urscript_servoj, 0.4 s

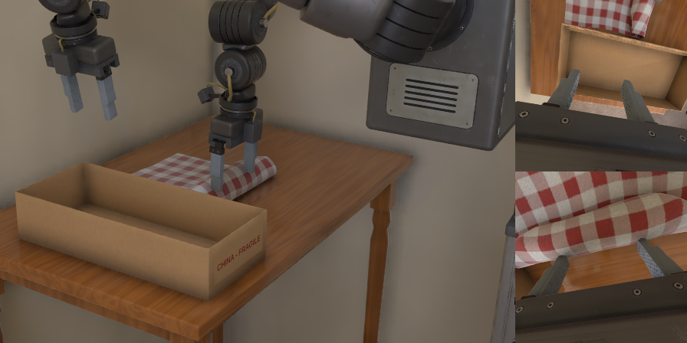R joints 89 5 -113 99 -68 -8 6, 466 -52 54, 5 0 -100, -5 -100 0, 100. L joints 114 25 -126 89 -52 29 -116, 589 192 226, -1 -23 -97, -100 6 0, 61. Torso joints 726. Base. Camera -248 1207 628, 43 -82 -36, -88 -48 3
servoj([1.5495, 0.0898, -1.9718, 1.7276, -1.1831, -0.1354, 0.1008]) # right
rq_move(23) # right
servoj([1.9862, 0.4325, -2.1973, 1.5465, -0.9106, 0.4981, -2.0212]) # left
rq_move(114) # left
set_torso([0.726])
set_base([0.000, 0.000, 0.0000])

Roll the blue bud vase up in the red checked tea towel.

servoj([1.5560, 0.0768, -1.9883, 1.5318, -1.1503, -0.0532, -0.0672]) # right
servoj([1.9746, 0.4311, -2.1996, 1.5431, -0.9044, 0.4902, -2.0229]) # left
set_torso([0.732])
set_base([0.000, 0.000, 0.0001])
